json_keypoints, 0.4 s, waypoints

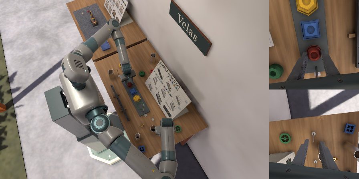R 415 -372 1003, 0 1 -100, -97 26 0, 34. L 392 174 893, 0 0 -100, -100 -1 0, 42. Base. Camera 166 -588 2335, 15 43 -89, 90 -44 -6
{"right": {"points": [415.2, -372.8, 1122.8, 441.1, -379.2, 1002.8, 389.1, -365.1, 1002.9]}, "left": {"points": [392.0, 174.4, 1013.4, 360.8, 174.3, 893.5, 423.0, 174.6, 893.4]}, "base": [0.0, 0.0, 0.000]}

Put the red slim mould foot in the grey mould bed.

{"left": {"points": [391.9, 174.9, 1005.0, 365.6, 174.8, 885.0, 418.2, 175.1, 885.1]}, "base": [0.0, 0.1, 0.000]}
